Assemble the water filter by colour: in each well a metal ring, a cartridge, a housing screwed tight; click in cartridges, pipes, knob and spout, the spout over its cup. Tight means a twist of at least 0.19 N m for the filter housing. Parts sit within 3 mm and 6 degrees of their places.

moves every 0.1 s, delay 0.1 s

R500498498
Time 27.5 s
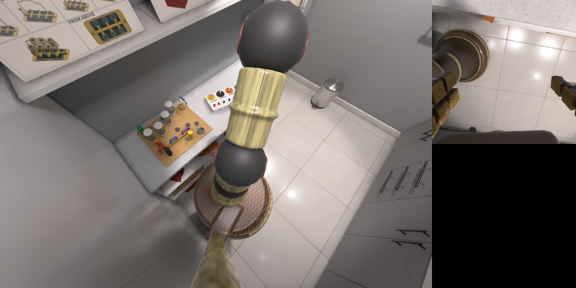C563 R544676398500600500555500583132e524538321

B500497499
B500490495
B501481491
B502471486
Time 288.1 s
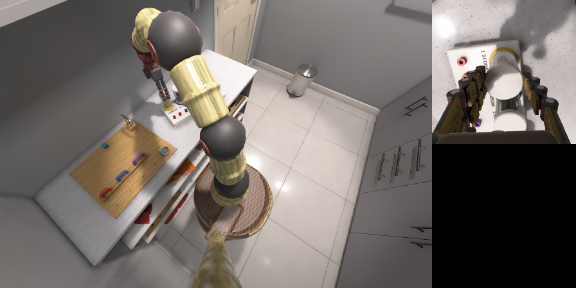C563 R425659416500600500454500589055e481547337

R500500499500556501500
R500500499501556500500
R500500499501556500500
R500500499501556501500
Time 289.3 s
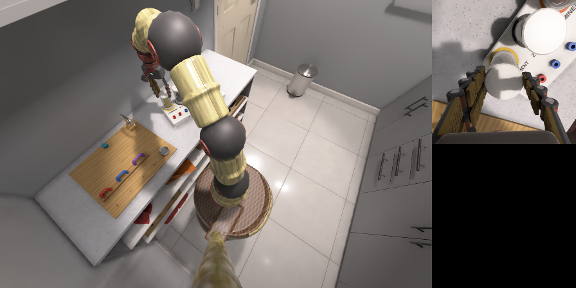C563 R425659416500600500595500469055e480548337

R499499499500556500500
R499499499501556500500
R499499499501556500500
R499499500501556501500
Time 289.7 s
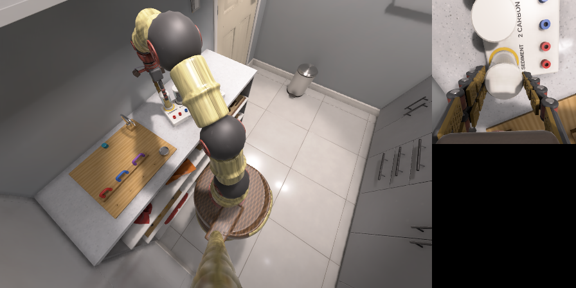C563 R425660416500600500545500411055e480548337

R499499500501556501500
R499498500501556501500
R499498500501553501511
R499498500501540500500
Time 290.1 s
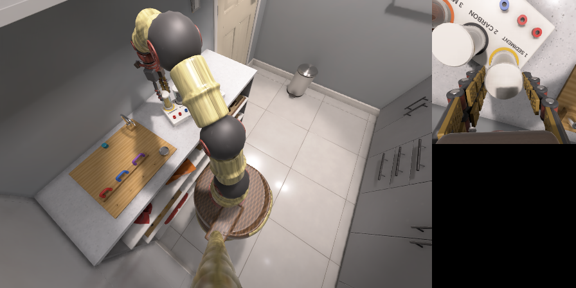C563 R425660416500600500468500405055e480548337

R500498500501524500500
R500498500501511501500
hold
R501498498500501500500
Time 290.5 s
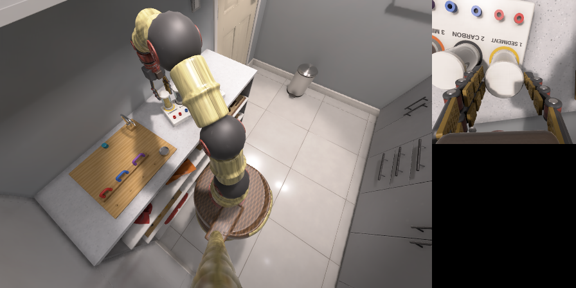C563 R425660416500600500434500425065e481548337

hold
Re498506501
hold
hold
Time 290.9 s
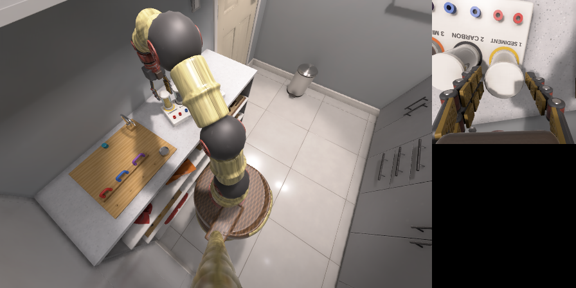C563 R425660416500600500433500425067e481548337

hold
hold
R500498499500492500500
R500498499500482500500
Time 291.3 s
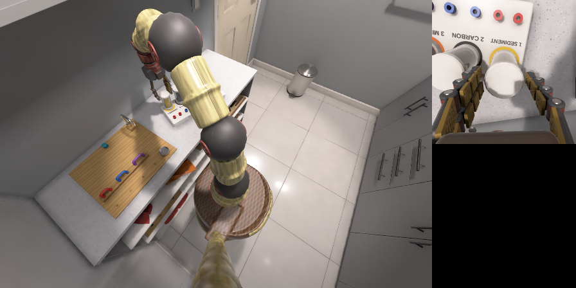C563 R425660416500600500434500425067e481548337

R501498498500466500500
R501499498501452500500
R501498498501444500500
R500498499500442500500
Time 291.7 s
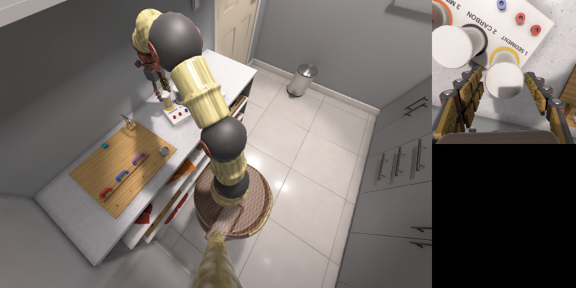C563 R425660416500600501482501402067e481548336

R500498499500442500500
R500499499500442500500
R501498498500442499500
R501498499500443499500
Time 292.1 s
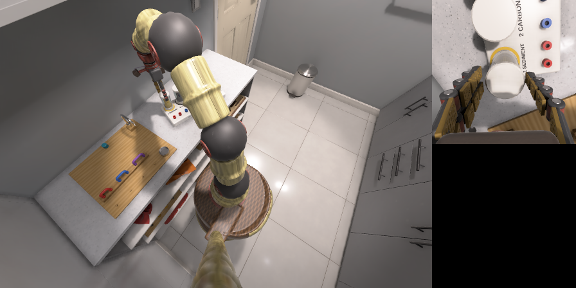C563 R425660416499600501561501421067e481548336

R500498499500443500500
R500499499500442500500
R501498499500442500500
R501498498500442500500
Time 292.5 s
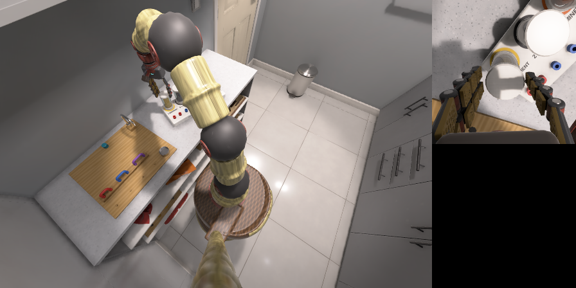C563 R425660416500600500600500492067e481548337

R501498499500443500500
R500498499501443500500
R500498499501442500500
R500498498500442500500
